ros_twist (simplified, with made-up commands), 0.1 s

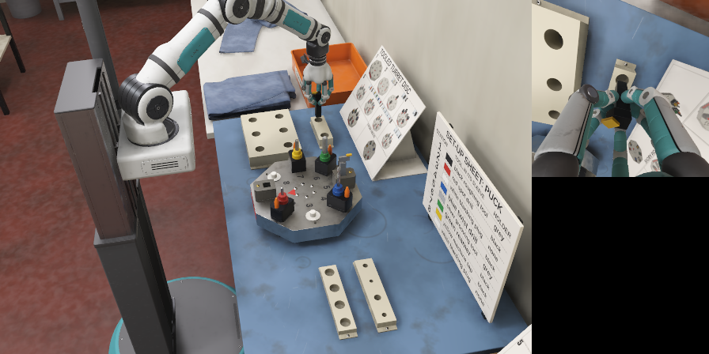R 612 358 125, 0 0 -100, 81 -59 0, 17, tips 0 -17 146, 15 -5 146, 10 13 146, -10 13 146, -16 -6 146. Base. Camera 245 -1310 1192, 7 77 -64, 99 -15 -6

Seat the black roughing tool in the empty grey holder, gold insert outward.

twist: {linear: {x: -0.144, y: -0.152, z: 0.113}, angular: {x: 0.00, y: 0.00, z: 0.00}}
gripper: {position: 0.002}
thumb: {thumb_x: 0.000, thumb_y: 0.000, thumb_z: 0.000}
index: {index_x: 0.000, index_y: 0.000, index_z: 0.000}
middle: {middle_x: 0.000, middle_y: 0.000, middle_z: 0.000}
ring: {ring_x: 0.000, ring_y: 0.000, ring_z: 0.000}
little: {little_x: 0.000, little_y: 0.000, little_z: 0.000}
cmd_vel: {linear: {x: 0.000, y: 0.000}, angular: {z: 0.00}}
